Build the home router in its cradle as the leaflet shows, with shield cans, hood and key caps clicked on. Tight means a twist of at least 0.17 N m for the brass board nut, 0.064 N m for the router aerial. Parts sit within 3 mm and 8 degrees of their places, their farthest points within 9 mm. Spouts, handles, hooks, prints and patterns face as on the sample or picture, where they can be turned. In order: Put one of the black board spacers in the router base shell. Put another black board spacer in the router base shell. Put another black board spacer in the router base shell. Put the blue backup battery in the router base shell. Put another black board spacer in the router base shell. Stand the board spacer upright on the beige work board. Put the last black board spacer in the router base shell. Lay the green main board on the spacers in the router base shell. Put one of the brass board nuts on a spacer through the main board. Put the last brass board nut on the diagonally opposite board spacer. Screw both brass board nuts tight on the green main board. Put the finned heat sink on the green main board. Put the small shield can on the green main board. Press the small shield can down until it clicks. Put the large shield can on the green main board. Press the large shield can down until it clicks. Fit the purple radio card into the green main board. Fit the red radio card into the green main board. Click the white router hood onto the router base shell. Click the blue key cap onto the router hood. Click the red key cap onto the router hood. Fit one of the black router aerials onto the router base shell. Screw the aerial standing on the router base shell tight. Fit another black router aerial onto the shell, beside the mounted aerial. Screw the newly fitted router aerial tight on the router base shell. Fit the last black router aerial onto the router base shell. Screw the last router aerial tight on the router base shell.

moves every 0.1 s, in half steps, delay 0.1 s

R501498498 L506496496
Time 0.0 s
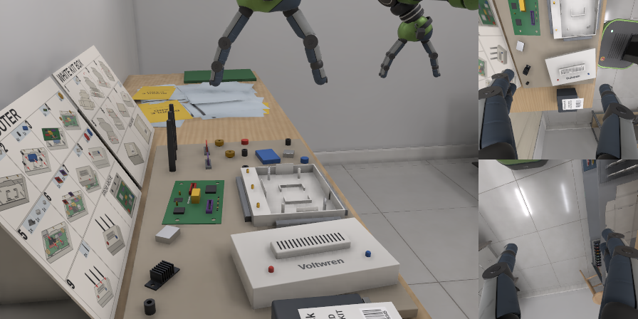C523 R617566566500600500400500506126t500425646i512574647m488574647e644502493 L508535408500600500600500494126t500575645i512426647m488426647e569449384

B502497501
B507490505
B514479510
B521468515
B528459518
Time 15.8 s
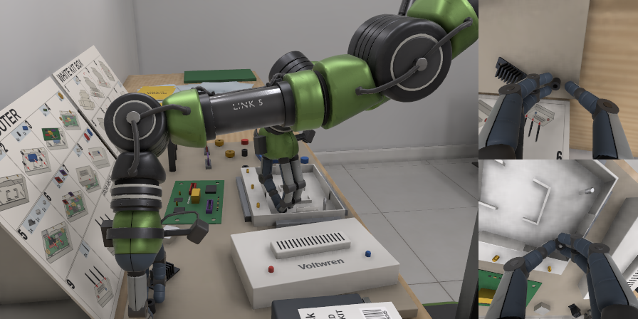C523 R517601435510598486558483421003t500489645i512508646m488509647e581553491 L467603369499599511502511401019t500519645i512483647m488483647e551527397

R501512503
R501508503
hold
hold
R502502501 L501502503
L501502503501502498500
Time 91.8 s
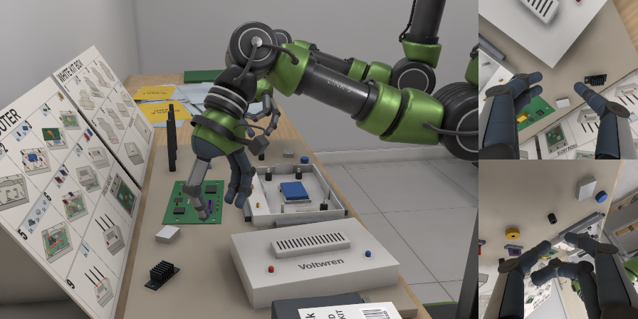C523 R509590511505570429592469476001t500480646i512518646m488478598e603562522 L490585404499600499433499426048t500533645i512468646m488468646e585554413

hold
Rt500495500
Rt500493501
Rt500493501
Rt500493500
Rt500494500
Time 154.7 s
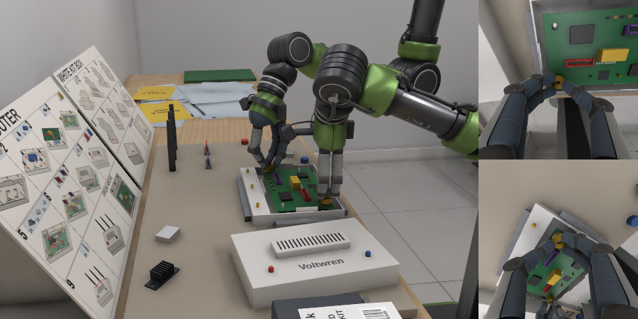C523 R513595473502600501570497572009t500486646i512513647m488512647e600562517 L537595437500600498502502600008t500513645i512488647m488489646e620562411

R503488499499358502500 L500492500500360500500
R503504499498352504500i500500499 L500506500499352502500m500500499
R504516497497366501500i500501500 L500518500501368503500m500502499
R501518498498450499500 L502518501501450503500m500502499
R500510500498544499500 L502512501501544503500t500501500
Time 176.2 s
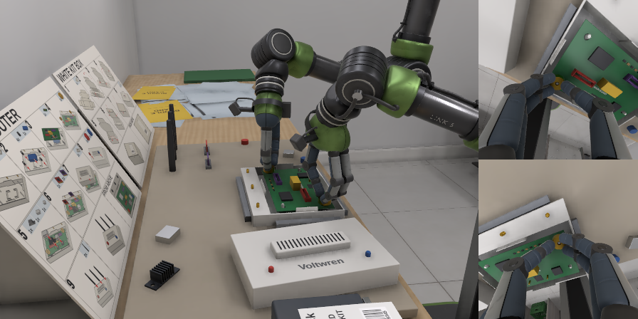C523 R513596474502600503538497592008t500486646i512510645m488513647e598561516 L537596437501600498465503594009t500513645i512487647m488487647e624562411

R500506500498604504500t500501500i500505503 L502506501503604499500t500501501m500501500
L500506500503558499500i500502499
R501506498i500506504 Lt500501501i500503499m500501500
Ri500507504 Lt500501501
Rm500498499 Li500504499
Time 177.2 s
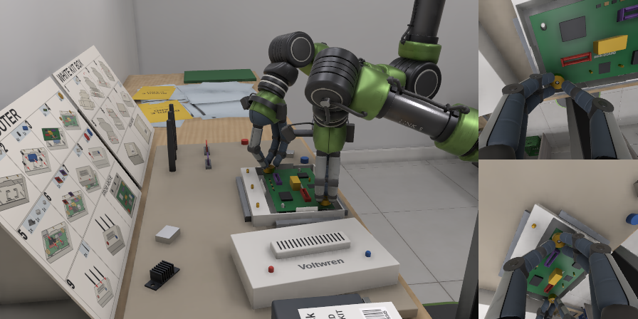C523 R513594473502600502558497581009t500487646i512515649m488512646e598561516 L538596437500600499520501598010t500514646i512486647m488488646e617562411

R500506500497350501500i500497498m500501500 Li500506498
R501518498496366500500i500495498
R500518500498450499500i500495498 Li500507498
R498510499500546500500 Lm500499501
R497504501500618500500t500499500m500499500 Lt500499500
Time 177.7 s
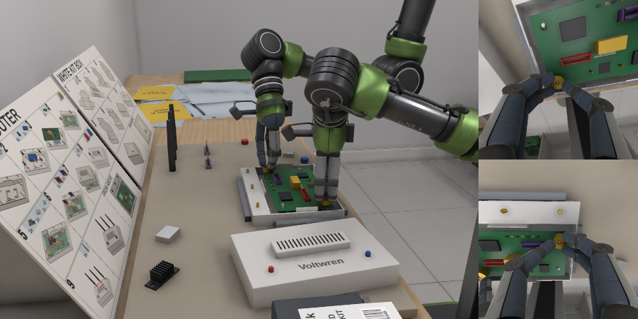C523 R513596473500600502480498598009t500487645i512514647m488513646e591560515 L538596437500600499520501598009t500514646i512487647m488488646e617562411

R497504501500644500500
R497504501500650500500i500498499 Li500507499
R497502501499636502500
R500492500499554502500m500498500 Li500508498
R501482498498460504500
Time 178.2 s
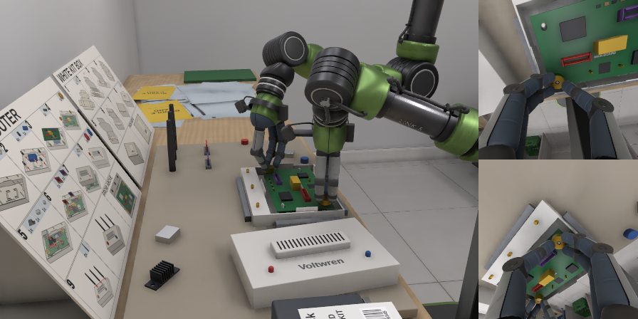C523 R513596474503600501571497571009t500486645i512513647m488513647e601562517 L538596437500600498520501598009t500514646i512487647m488489647e617562411

R503482499499388502500 Lm500498501
R501488498499358502500m500500501
R500506500499352502500m500501500 Lm500498500
R501518498497366501500i500500501 Li500508497m500497500
R498518499497450501500
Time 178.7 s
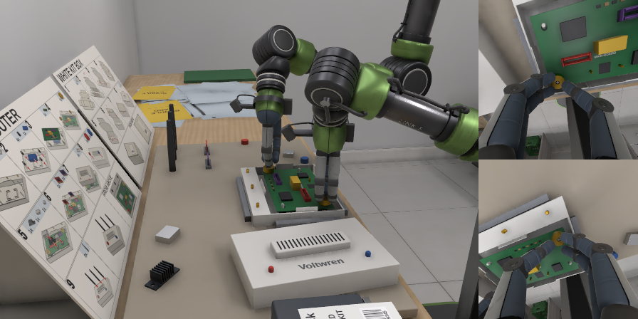C523 R513595473500600503496497600008t500486645i512512646m488512647e591560515 L538596437500600498520502598009t500514646i512487647m488489647e617562411

R498510499498544499500
R498510499501616498500 Lt500498500
R498510499501644498500i500501501
R500508500500652500500i500503502
R502506501499644502500i500505502 Li500509497
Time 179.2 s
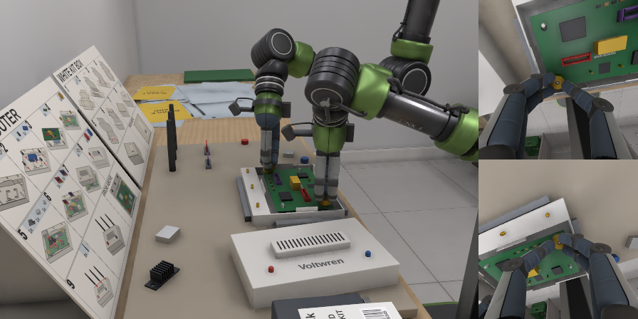C523 R513596473501600503528497596007t500486645i512508645m488513647e596561516 L538596437500600499520501598009t500514646i512487647m488488646e617562411

R500506500498602504500i500508503
R500504500498556504500i500510504 L500508500500502500500m500498501
Ri500511505
Ri500512505m500498500 Lt500498499i500508497
Rt500501500i500513505 Lm500499501
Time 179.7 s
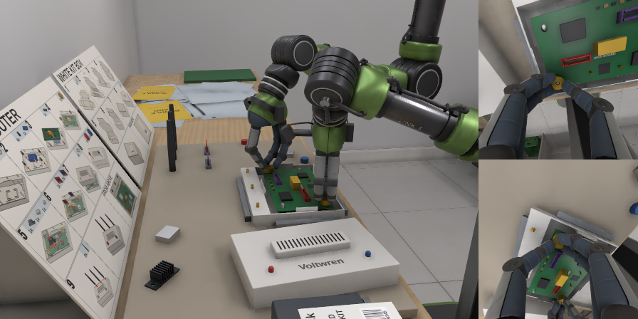C523 R512596473502600501582498558007t500486645i512507644m488514647e602562517 L537596437500600498520502598009t500514646i512488647m488487647e617562411

R502504501500492500500i500514505
R504496502500452500500i500515505m500497499 Lm500501500
R504488502500404500500i500515505 Lm500501500
R504488502498370499500i500515505 Lt500497500
R501492498497354501500t500499500i500505502m500500499
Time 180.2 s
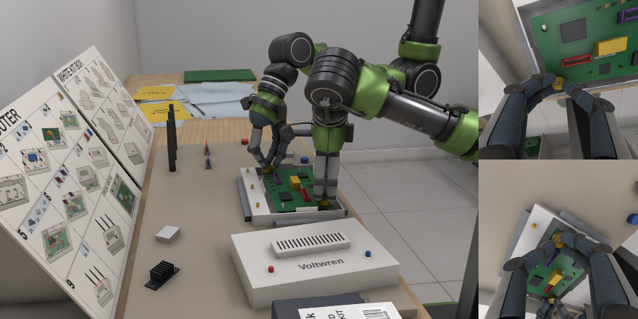C523 R513595473502600502558497581010t500487645i512518649m488512646e599561517 L537596437500600498520502598010t500514645i512488646m488486647e617562411

R501506498497352501500i500494498m500501500 Lm500501500
R501516498497366501500i500491497 Li500507497m500502499
R500518500498450499500i500492497
R498510499498544499500
R498510499500618500500m500502502 Lm500502499
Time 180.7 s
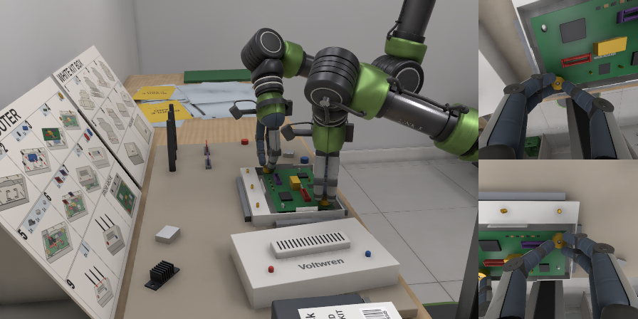C523 R513596473500600502481498598009t500486645i512513647m488511645e591560515 L537596437500600498520502598009t500514646i512488646m488486647e617562411

R498510499500644500500 Lm500503499
R502510501500650500500
R503508499499636502500t500501500m500501503
R504498497498554504500 Lt500497500
R503488495498460504500 Lm500504499
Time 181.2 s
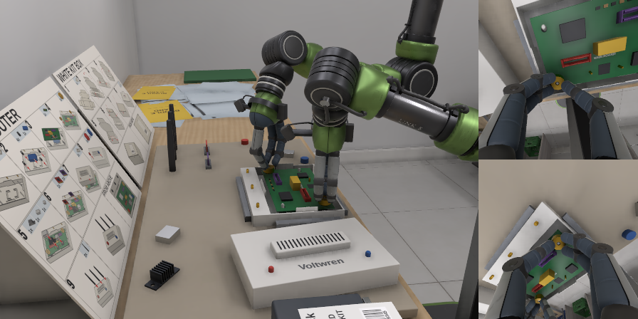C523 R513595474503600502571497571008t500487645i512512646m488512646e600561517 L537596437500600498520502598009t500513645i512488646m488486647e617562411

R504488497499386502500 Li500508498
R501492498497358501500
R501506498497352501500m500499499 Lt500497499m500504499
R501518498497368501500 L502508501
R500518500497450501500
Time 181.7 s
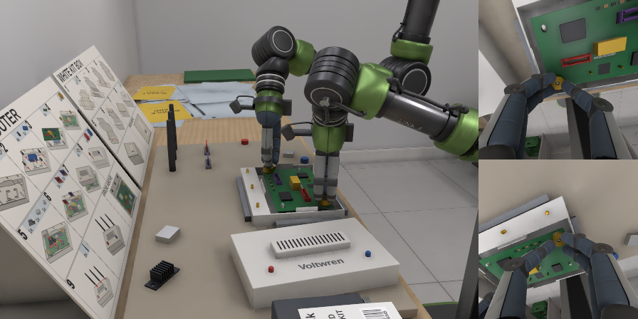C523 R513595473501600503507497600008t500487645i512512646m488513648e593560515 L537596437500600498520502598008t500513646i512488647m488488647e617562411

R500512500498544499500 Li500507497
R498510499500616500500
R498510499500644500500t500499500i500501502
R500508500500652500500i500503503
R499508502499644502500m500499499
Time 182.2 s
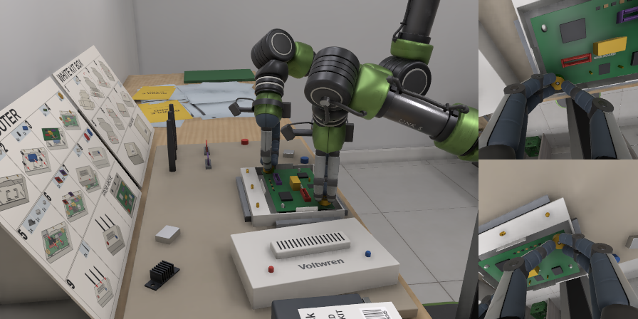C523 R513596473502600503538497592006t500487645i512508644m488514647e598561516 L537596437500600498520502598008t500513646i512488647m488488647e617562411

R500508500498602504500i500507504m500498499
R501506498498554504500i500510505
Ri500511505
Ri500513506m500497499 Li500507497
Ri500514506
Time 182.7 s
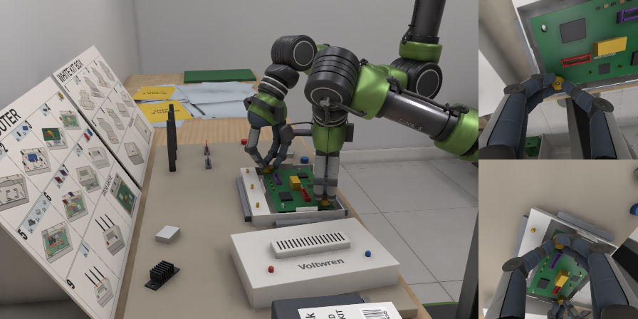C523 R512596473502600501581498558006t500486645i512506644m488514647e602562517 L537596437500600498520502598008t500513645i512488647m488488647e617562411

R502506501t500496500i500520506m500501499 L502506501t500501499i500502498m500499499
R504500502t500491500i500528505m500507499 L502498501t500508499i500495498m500492499
R504492502500496500500i500531505m500508499 L502492501500496500500t500510500i500493499m500490499
R505492503501458498500i500531504 L500488500500464500500t500510501i500492500m500490500
R504492502501414498500i500514501m500503500 L500490500500426500500t500505501i500494502m500495501
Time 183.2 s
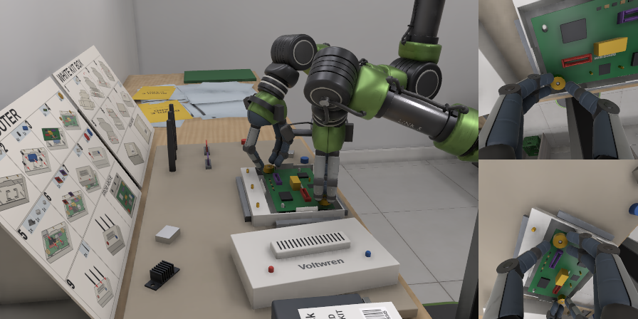C523 R513595473502600501580497560028t500478645i512528649m488520646e602562517 L537596437500600498519502598022t500521645i512483645m488481646e617562411

R504492502501380498500i500493498m500501501 L502494501498398499500t500501500i500496501m500499501
R503496499500374500500i500486498 L503498499498388499500t500499500i500498501
R501502498499408502500i500488498 L500498500497386501500
R501512498499450502500 L500498500497390501500
R500518500500484500500 L500504500499422502500
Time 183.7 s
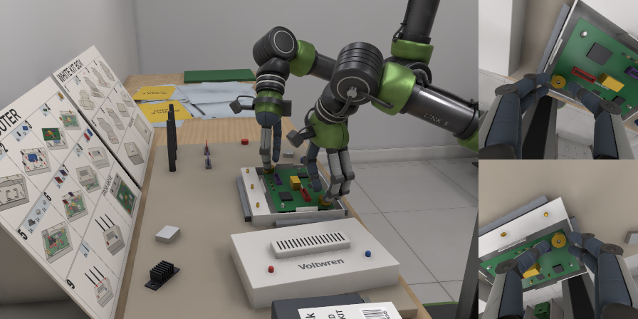C523 R513595473500600503515497599028t500477645i512523647m488522647e595561516 L537594436503600497440504580028t500523645i512479646m488478646e628562410

R502518501 L502512501
R502516501 L502518501
R502512501 L502520501
L503516499
L503512499
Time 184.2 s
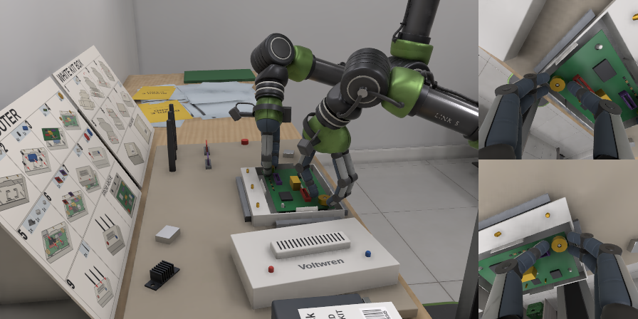C523 R513598473501600504514496599027t500477645i512522647m488521647e595561516 L537597437503600498427503568026t500522645i512479646m488478646e631562409

hold
Rm500501500 Lt500502501
hold
Lt500503501
Rm500502500
Rt500504500i500496500m500497500 Lt500498501i500504500m500504500
Ri500495500m500496500 Lt500497501i500505500m500505500
Rt500504500i500495500 Lt500496500m500505500
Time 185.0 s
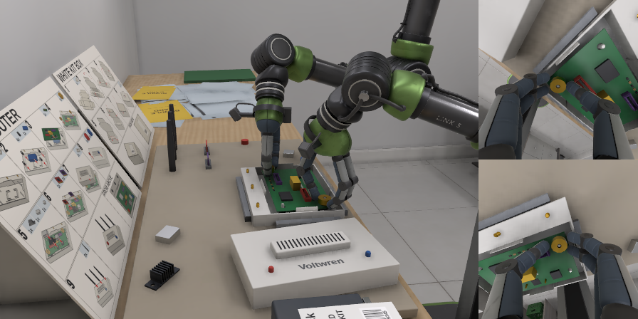C523 R513598474501600504514496599024t500479645i512520647m488520646e595561516 L537598437502600498427503568023t500520645i512480647m488480647e631562409

Rt500504500i500495500m500496500 Lt500499500i500505500m500505500
Rt500504500i500495500m500496500 Lt500501500i500505500m500505500
Rt500499500i500499500m500496500 Li500505500m500500499
Rt500503499i500497499m500498499 Lt500496499i500502499m500503499
Rt500510496i500491497m500493497 L500502500t500489496i500506497m500507497
Rt500517493i500487495m500489496 Lt500483493i500511495m500513495
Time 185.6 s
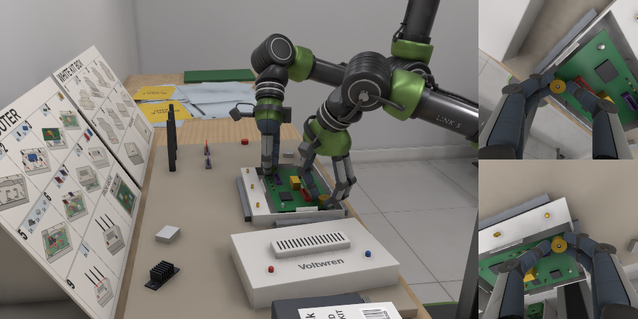C523 R513598474501600503514496599017t500481645i512516647m488516646e595561516 L537598437502600498427503568017t500518645i512485647m488484646e631562409

Rt500518492i500486494m500488495 Lt500482493i500513495m500514495
Rm500488495 L503500499500502500500
Rt500517493 L501502498500520500500t500484493
L501504498500538500500
L501504498500554500500
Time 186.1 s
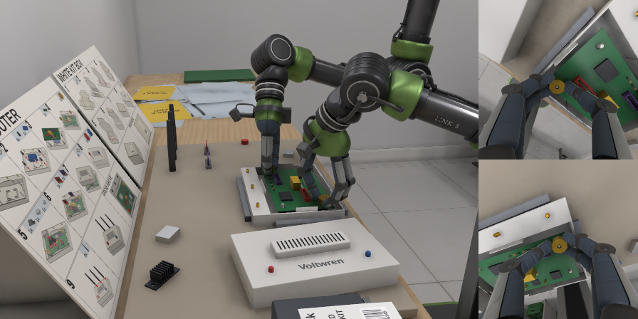C523 R513598474501600504514496599014t500483644i512515646m488515646e595561516 L537598437502600498431503572013t500516644i512486646m488485646e631562409

L501504498500560500500
L501504498500562500500
L500504500500560500500
L504504502500550500500t500484494i500507497m500515494
L504504500500536500500
